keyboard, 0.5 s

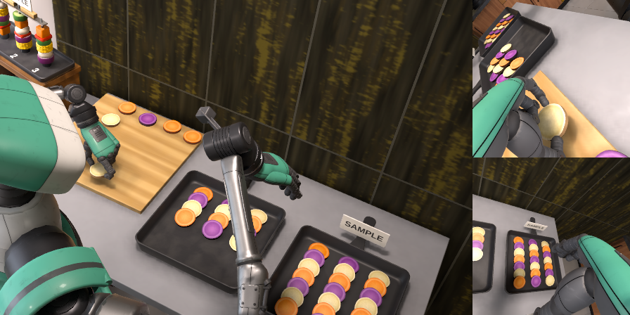R 138 882 830, 0 100 0, 85 0 53, 96, tips 15 -12 123, 21 106 124, 4 106 125, -13 107 122, -28 104 102. L -240 1230 1207, 0 100 0, -75 0 67, 31, tips 15 -15 110, 16 -78 111, 6 -44 63, -10 -42 56, -22 -41 52. Base. Camera 1278, 7 68 73, 99 -10 0

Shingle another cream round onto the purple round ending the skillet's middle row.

L> d85 r7 s53 i3 q3 l2 x15 ring -1 -1 0 little 0 -1 -1
